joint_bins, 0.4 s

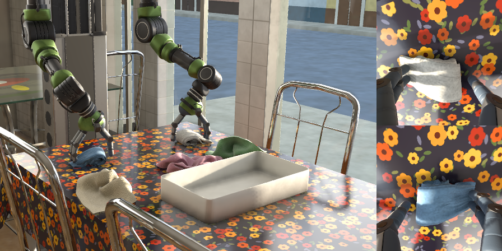R joints 4 -3 74 42 -75 79, 413 -170 807, 0 0 -100, -9 -100 0, 113, tips 0 -66 146, 12 64 147, -12 64 147. L joints 14 0 70 33 -94 54, 399 236 806, -1 0 -100, -31 -95 0, 113, tips 0 65 146, 12 -64 147, -12 -64 147. Torso joints 813. Base. Camera 2038 -905 1391, -79 55 -26, 56 83 2

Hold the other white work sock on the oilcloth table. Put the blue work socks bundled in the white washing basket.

128 129 125 129 130 126 231 128 128 128 128 128 128 128 128 128 128 129 124 128 131 126 231 128 128 128 128 128 128 128 128 128 128 128 128 128
